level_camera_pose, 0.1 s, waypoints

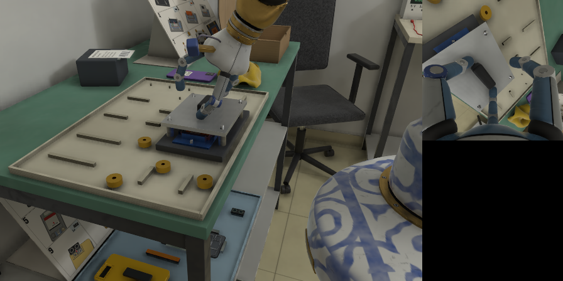R -24 266 620, -49 86 18, -11 -26 96, 75, tips 0 -46 146, 37 21 146, -41 25 146. Base. Camera 1208, 0 51 86, 100 1 0
R494566405451586518489474596075t500500500i500500500m500500500 B500500500

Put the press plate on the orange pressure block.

R494567405451585518489473596069t500504501i495497499m507495500
